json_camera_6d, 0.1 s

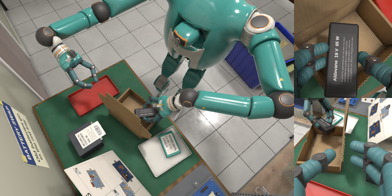R -226 -65 757, 67 71 23, -54 67 -50, 20, tips 0 -19 146, 12 18 147, -12 18 147. L -2 65 853, -68 28 68, -14 -96 25, 40, tips 0 28 145, 12 -28 146, -12 -29 147. Base. Camera 911, 6 -43 -90
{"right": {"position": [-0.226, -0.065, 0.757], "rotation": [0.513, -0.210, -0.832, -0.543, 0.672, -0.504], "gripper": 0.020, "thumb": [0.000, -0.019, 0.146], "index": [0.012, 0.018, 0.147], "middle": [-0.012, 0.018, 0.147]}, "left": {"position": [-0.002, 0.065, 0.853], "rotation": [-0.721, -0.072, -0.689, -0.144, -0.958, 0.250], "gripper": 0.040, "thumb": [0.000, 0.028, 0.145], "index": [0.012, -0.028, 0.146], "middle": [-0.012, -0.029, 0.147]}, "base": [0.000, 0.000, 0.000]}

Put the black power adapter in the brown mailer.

{"right": {"position": [-0.226, -0.065, 0.757], "rotation": [0.513, -0.211, -0.832, -0.543, 0.671, -0.504], "gripper": 0.020, "thumb": [0.000, -0.019, 0.146], "index": [0.012, 0.018, 0.147], "middle": [-0.012, 0.018, 0.147]}, "left": {"position": [-0.022, 0.054, 0.858], "rotation": [-0.672, 0.056, -0.738, -0.299, -0.933, 0.202], "gripper": 0.025, "thumb": [0.000, 0.013, 0.140], "index": [0.012, -0.016, 0.143], "middle": [-0.012, -0.015, 0.144]}, "base": [0.000, 0.000, 0.000]}
